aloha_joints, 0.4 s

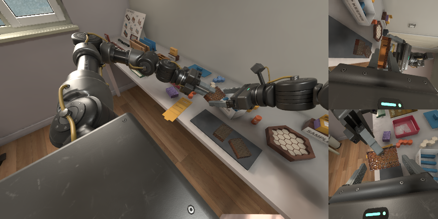R joints 82 2 -64 86 -62 0 -102, 503 192 194, -4 80 -59, 100 4 -1, 101. L joints 106 77 -117 130 -8 4 -16, 496 235 194, 51 -80 -31, 2 -35 94, 23. Torso joints 677. Base. Camera 100 62 521, 42 51 -75, 77 -64 0
[1.853, 1.336, -2.044, 2.266, -0.131, 0.069, -0.281, 0.21, 1.429, 0.031, -1.121, 1.507, -1.083, 0.007, -1.775, 0.92, 0.677, 0.000, 0.000, 0.000]

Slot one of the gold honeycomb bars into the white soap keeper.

[1.909, 1.258, -2.022, 2.189, -0.266, 0.091, -0.301, 0.17, 1.461, 0.120, -1.137, 1.590, -1.180, 0.031, -1.730, 0.92, 0.677, 0.000, 0.000, 0.000]
